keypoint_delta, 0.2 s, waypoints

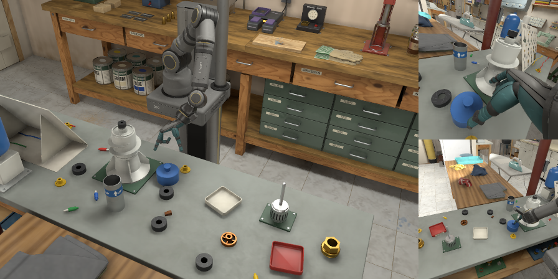R -140 896 1149, -2 86 -50, -100 0 3, 60, tips 13 -10 103, 13 88 104, 5 37 63. Base. Camera 1014, 1 60 80, 100 -2 0

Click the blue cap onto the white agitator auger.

R499517490488501500512501500t500510501i499490501m500500499
